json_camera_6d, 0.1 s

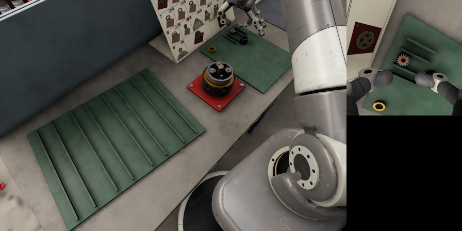R 277 -408 939, 2 52 86, 93 31 -21, 33, tips 0 -29 158, 30 122 159, 0 27 160, -30 124 157. Base. Camera 670, -2 -50 -86
{"arm": {"position": [0.277, -0.408, 0.939], "rotation": [0.369, -0.800, 0.473, 0.929, 0.307, -0.206], "gripper": 0.033, "thumb": [0.000, -0.029, 0.158], "index": [0.030, 0.122, 0.159], "middle": [0.000, 0.027, 0.160], "ring": [-0.030, 0.124, 0.157]}, "base": [0.000, 0.000, 0.000]}

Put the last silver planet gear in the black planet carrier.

{"arm": {"position": [0.280, -0.411, 0.950], "rotation": [0.378, -0.803, 0.460, 0.925, 0.318, -0.205], "gripper": 0.033, "thumb": [0.000, -0.029, 0.158], "index": [0.030, 0.125, 0.157], "middle": [0.000, 0.028, 0.160], "ring": [-0.030, 0.124, 0.157]}, "base": [0.000, 0.000, 0.000]}
